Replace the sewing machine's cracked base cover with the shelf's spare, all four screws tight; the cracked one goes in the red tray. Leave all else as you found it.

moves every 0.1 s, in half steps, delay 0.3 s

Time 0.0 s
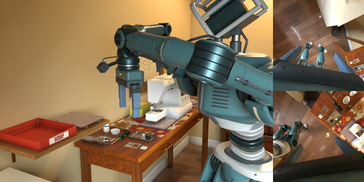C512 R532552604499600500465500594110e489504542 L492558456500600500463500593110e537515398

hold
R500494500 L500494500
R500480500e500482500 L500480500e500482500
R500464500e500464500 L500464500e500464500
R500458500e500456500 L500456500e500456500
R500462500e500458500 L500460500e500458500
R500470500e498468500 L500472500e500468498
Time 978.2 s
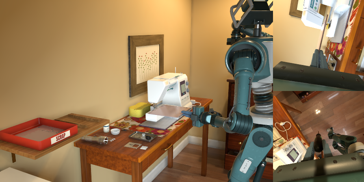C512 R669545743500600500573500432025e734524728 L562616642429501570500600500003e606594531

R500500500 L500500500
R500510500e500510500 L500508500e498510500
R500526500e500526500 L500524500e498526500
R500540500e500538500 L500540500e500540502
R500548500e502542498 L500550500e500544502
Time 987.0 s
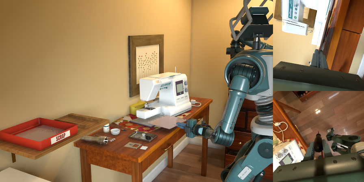C512 R669562743500600500573500432025e734541728 L560644675428500569500600500003e600622563

L503454449500496502500
L499454446500490502500
L493452442502488502500
L488452439502488502500
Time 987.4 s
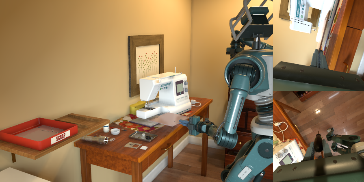C512 R669562743500600500573500432025e734541728 L563635664428500569500600500003e600620551

L484452439502486500500
L484452439502486500500e496476458
L484454439500486502500
L484456439500486502500
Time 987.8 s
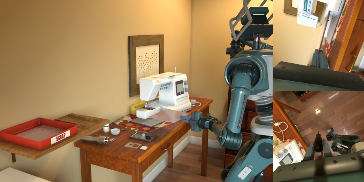C512 R669562743500600500573500432025e734541728 L561625651422500563500600500003e602616541

L482460439502482502500
L479466442502478502500
L475472448500472500500
L473478450500466500500
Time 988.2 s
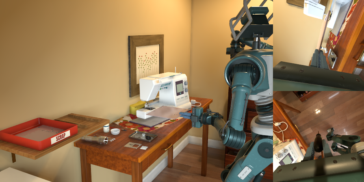C512 R669562743500600500573500432025e734540728 L558615638416500554500600500003e601610533

L472482452502464502500
L470484453502464502500e510516517
L468484453500466500500
L466484453500466500500
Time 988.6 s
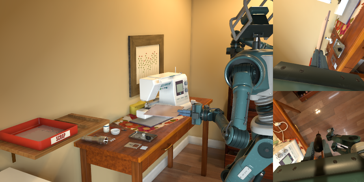C512 R669562743500600500573500432025e734540728 L553610628407500537500600500003e604611532

L466484453500464500500
L464484453500464500500
L462486453500464500500
L464486455500468502500
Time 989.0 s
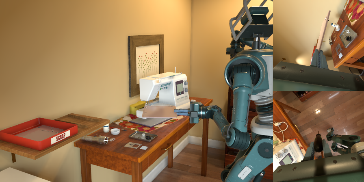C512 R669562743500600500573500432025e734541728 L545606616400500508500600501003e606615538

L477492472500480502500
hold
L500498500
hold
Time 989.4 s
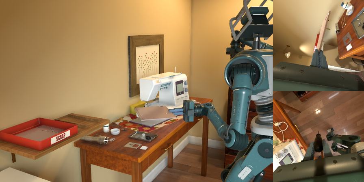C512 R669562743500600500573500432025e734540728 L537603606402500483500600501003e606618544

hold
hold
R500494500 L500494500e494494499
R500482500e500482500 L500482500e494480499
R500466500e500466500 L500466500e496466500
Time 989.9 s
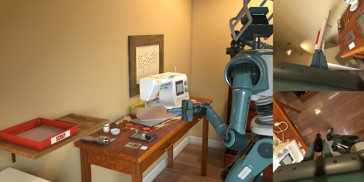C512 R669562743500600500573500432025e734540728 L537603606402500482500600501003e606618544

R500456500e498458500 L500456500e498460500
R500456500e498460502 L500456500e500460500
R500464500e502460498 L500466500e502460500
R500480500e504474496 L500482500e502472498
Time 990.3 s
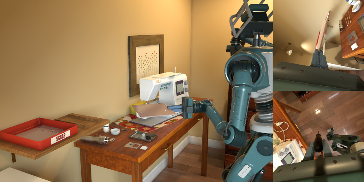C512 R669556743500600500573500432025e734537728 L537598606402500482500600501003e605614544

hold
hold
hold
hold
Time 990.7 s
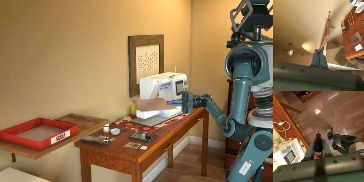C512 R669550743500600500573500432025e734529728 L537592606402500482500600501003e605606544

B502501500
B508505498
B515508496
L498500498 B517509495
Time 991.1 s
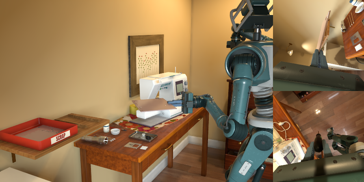C512 R669550743500600500573500432025e734529728 L537592606402500482500600501003e605606544

R498500500
L502498500
B500500500
B502501500
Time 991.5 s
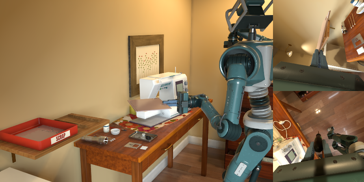C512 R663550743500600500573500431025e729529727 L529592607402500483500600501003e598606544

B503501499
B504502499
B505503499
B506503498
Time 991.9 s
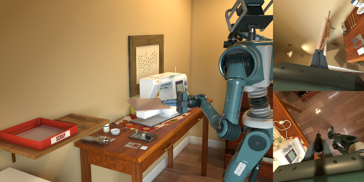C512 R663550743500600500573500431025e728529727 L529592608401500483500600501003e597606545

B506503498
B507504498
B508504498
B508504498
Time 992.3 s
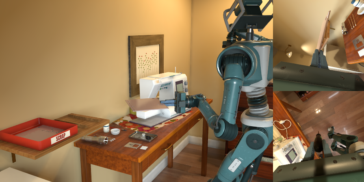C512 R661550743500600500572500431025e727529727 L527592608401500483500600501003e595606545

B508505498
B509505498
B510505497
B510505497
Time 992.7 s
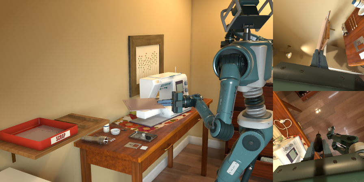C512 R658550743500600500572500430025e723529726 L523592609401500484500600501003e590606545

B509505497
B509505498
B509505498
B509505498
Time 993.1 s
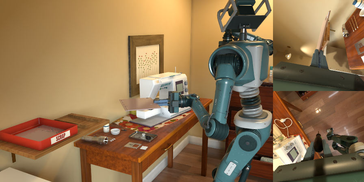C512 R654550743500600500571500430025e719529726 L518592610401500485500600501003e584606546

B509504497
B509504497
B508504498
B507504498
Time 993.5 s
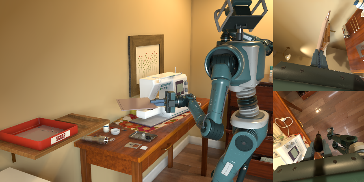C512 R651550743500600500571500429025e715529726 L513592611401500485500600501003e579606547

B507504498
B506504498
B505503499
B505502499
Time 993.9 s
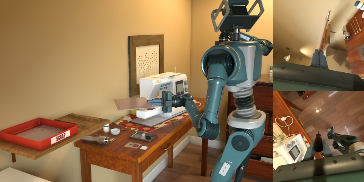C512 R648550744500600500570500429025e712529725 L510592613401500486500600501003e575606547

B504502499
B503502499
hold
B501500500
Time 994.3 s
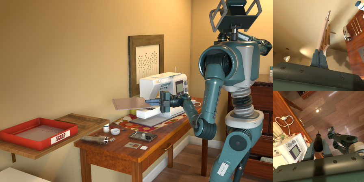C512 R646550744500600500570500429025e710529725 L507592613401500486500600501003e572606548

hold
hold
B501501500
hold
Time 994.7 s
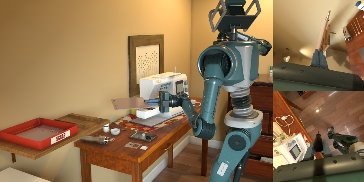C512 R645550744500600500570500429025e710529725 L507592613401500487500600501003e572606548

B501501499
B502501499
hold
B502501500
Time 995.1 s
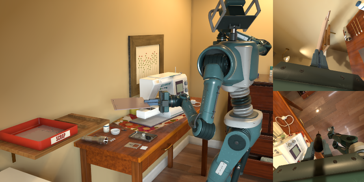C512 R645550744500600500570500429025e709529725 L506592613401500487500600501003e572606548

B502501499
B503501499
B503502499
B503502499
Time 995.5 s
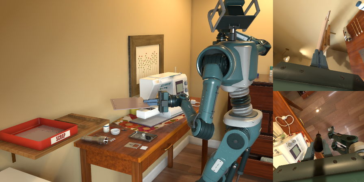C512 R644550744500600500570500428025e708529725 L505592614401500487500600501003e570606548

B504502499
B504502499
B504502499
B504502499
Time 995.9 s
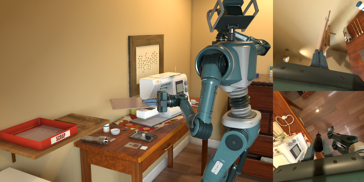C512 R643550744500600500570500428025e708529725 L504592614401500487500600501003e569606548

B504502499
B504502499
B504502499
B505503499
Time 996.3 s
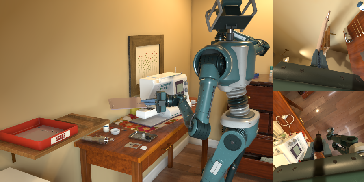C512 R641550744500600500569500428025e705529725 L501592615401500487500600501003e566606549

B505503499
B505503499
B505502499
B505502498
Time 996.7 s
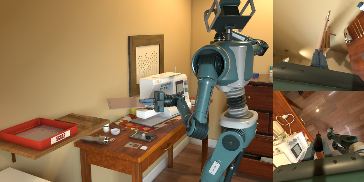C512 R639550744500600500569500428025e703529725 L499592615401500488500600501003e564606549

B505503498
B504503499
B504502499
B505502499
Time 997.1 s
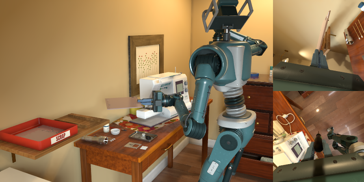C512 R638550744500600500569500427025e702529725 L497592616401500488500600501003e561606550

B505503499
B504503499
B504502499
B504502499
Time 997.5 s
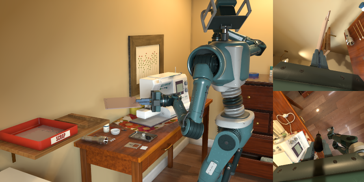C512 R636550745500600500569500427025e700529725 L494592617401500488500600501003e558606550

B504502499
B504502499
B504502499
B504502499
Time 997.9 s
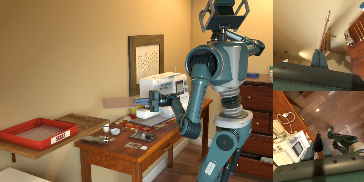C512 R634550745500600500568500427025e698529725 L492592617401500489500600501003e556606550

B503502499
B503501499
B502501499
B502501499
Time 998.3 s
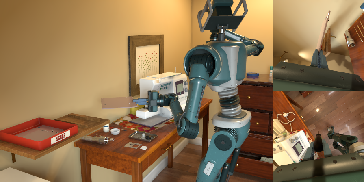C512 R632550745500600500568500427025e696529724 L490592618401500489500600501003e554606551

B502501499
hold
B501501500
B501501500
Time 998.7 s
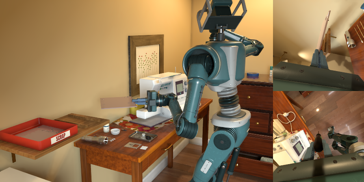C512 R632550745500600500568500427025e696529724 L490592618401500489500600501003e553606551

hold
hold
B503501499
B512506497
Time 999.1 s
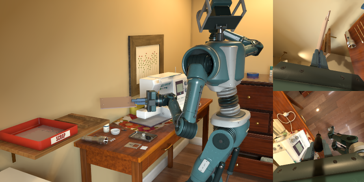C512 R631550745500600500568500427025e695529724 L489592618401500489500600501003e552606551

B524513494
B530516492
B526514493
B513507496
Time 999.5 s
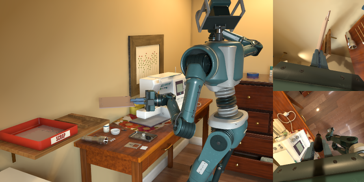C512 R628550745499600500567501426025e691529724 L484592620400500490499600501003e546606552

hold
hold
hold
hold
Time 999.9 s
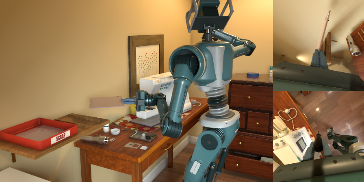C512 R620550746500600500566500425025e684529724 L475592623400500492500600501003e537606554

hold
hold
hold
L479504494500486500500
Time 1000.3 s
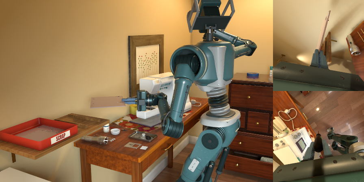C512 R621550746500600500566500425025e684529724 L476592623400500492500600501003e538606554

L461506488500470500500
L453506486500464500500
L452508484500466500500
L450508482500466500500
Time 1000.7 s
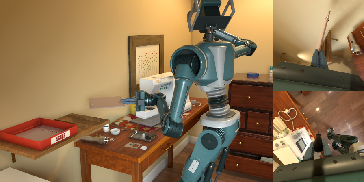C512 R621550746500600500566500425025e684529724 L471593621402500481500600501003e537608559

L448506483500464502500e488508565
L448506485498466500500e492506571
L448508483498466500500e486500568
L444508481500466500500e482496572
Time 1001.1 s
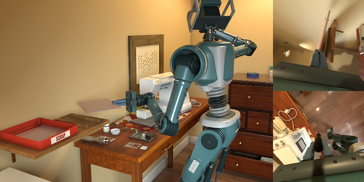C512 R621550746500600500566500425025e684529724 L460594617411500455499600501003e534611573

L442508481500466500500e476490572
L444508481500466500500
L444506481500466500500
L444506479500470500500e459470562
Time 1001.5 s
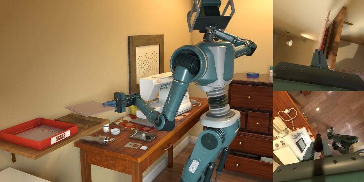C512 R621550746500600500566500425025e684529724 L448596613426500433500600500003e530610589

L450506482500474500500e465470557
L469504489500482500500e471474535
L483500493500492500500e481484516
L494500497
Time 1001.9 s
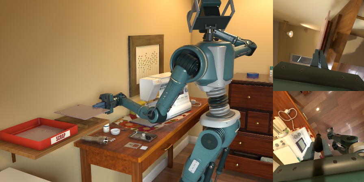C512 R621550746500600500566500425025e684529724 L437597609442500418500600500003e523605599

L498500498
L500500500498500500500
hold
hold
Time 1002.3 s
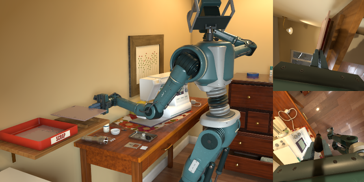C512 R621550746500600500566500425025e684529724 L434598608447500415500600500003e518601604

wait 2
L495510509
L489522515
L489526517
L491524515
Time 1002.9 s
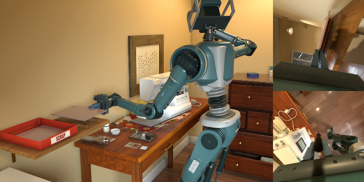C512 R621550746500600500566500425025e684529724 L434598608448500415500600500003e518601605

L495520511
L496516504
L500514500
L500510500
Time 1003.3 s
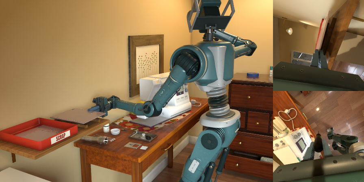C512 R621550746500600500566500425025e684529724 L432604612448500415500600500003e516598609

L500506500
L500502500
hold
hold
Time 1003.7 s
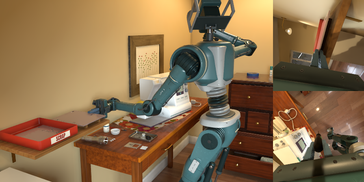C512 R621550746500600500566500425025e684529724 L432606612448500415500600500003e516598609

L500500500
hold
hold
hold
L500500500500500500510
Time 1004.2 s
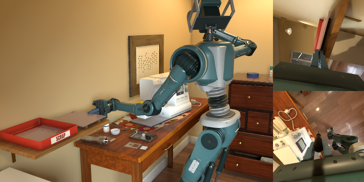C512 R621550746500600500566500425025e684529724 L432607612448500415500600500003e516598609

L500500500500500500505
L500500500500500500506
hold
L500498500504500498507
L500496498510500495500
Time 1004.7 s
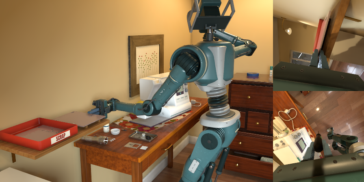C512 R621550746500600500566500425025e684529724 L432607612448500415500600500006e516598609

L500496498513500491508
L500494498515500491500
L500496498515500491508
L500492496515500491500
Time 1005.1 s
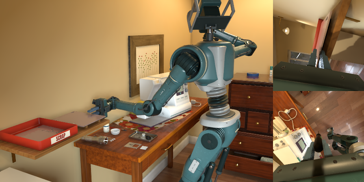C512 R621550746500600500566500425025e684529724 L431606612448507415503600506022e517598609

L502498502511500493500
L507498513
L512498519
L512498519500498500500
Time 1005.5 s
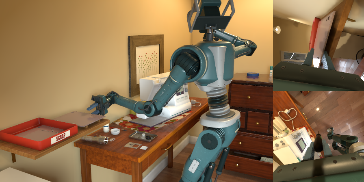C512 R621550746500600500566500425025e684529724 L432605611448519416510598516030e518599609

L510498519
L510498521
L510494519
L510484517
